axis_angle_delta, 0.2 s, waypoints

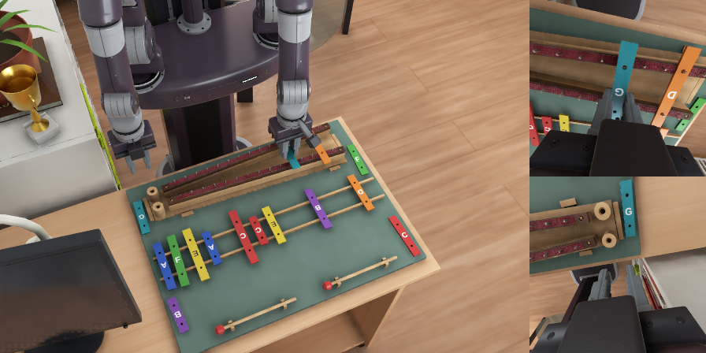R 255 -259 119, 1 0 -100, -1 -100 0, 26. L 335 98 85, 0 0 -100, 0 100 0, 19. Base. Camera 1063 -299 1189, -51 23 -83, 40 92 1

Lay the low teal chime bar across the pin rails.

right position: 0.0 0.0 0.0; rotation: -0.22 0.04 0.97 0.4
left position: -0.1 -0.2 -0.2; rotation: 0.01 0.08 1.00 0.1; gripper: 0.0
base: 0.1 0.1 0.0
